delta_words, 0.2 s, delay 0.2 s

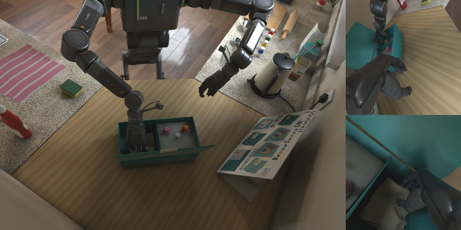R -28 928 399, 2 99 -12, 15 -12 -98, 26, tips 15 26 124, 24 67 125, 6 68 125, -10 41 66, -22 39 60. L 274 846 668, 0 100 0, 87 0 50, 44, tips 15 -17 124, 24 -76 126, 6 -76 125, -10 -40 66, -22 -39 59. Base. Camera 988, 10 85 52, 99 -12 0

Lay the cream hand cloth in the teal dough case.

R up 9 near 1 tipaway 0 open 1t500500500i500500500m500501500r500500500l500500500 L right 0 close 1t500499500i500500500m500500500r500500500l501500499 B500500500
